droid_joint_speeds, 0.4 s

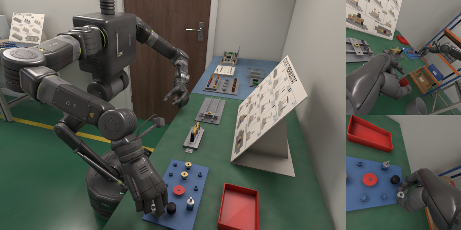R joints 94 82 -106 78 69 -43 42, 481 -637 28, 0 0 -100, 84 -55 0, 12, tips 15 32 124, 23 58 126, 6 59 126, -10 41 61, -21 40 55. L joints 54 27 -81 104 75 -9 60, 367 -153 70, -42 -88 -21, -90 43 0, 19, tips 15 -23 125, 15 -71 125, 6 -44 74, -10 -40 66, -21 -39 60. Torso joints 253. Base. Camera 628 -962 491, -25 83 -50, 95 30 1

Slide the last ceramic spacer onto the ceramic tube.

[0.08, 0.03, 0.09, 0.04, 0.02, -0.15, -0.08, 1.00, 0.000, 0.000, 0.000, 0.000, 0.000, 0.000, 0.000, 0.000, 0.000, 0.000, 0.000, 0.000, 0.000, 0.000, 0.000, 0.00, 0.00, 0.00, 0.00, 0.00, 0.00, 0.00, 0.79, 0.000, 0.000, 0.000, 0.000, 0.000, 0.000, 0.000, 0.000, 0.000, 0.000, 0.000, 0.000, 0.000, 0.000, 0.000, 0.000, 0.000, 0.000, 0.000]
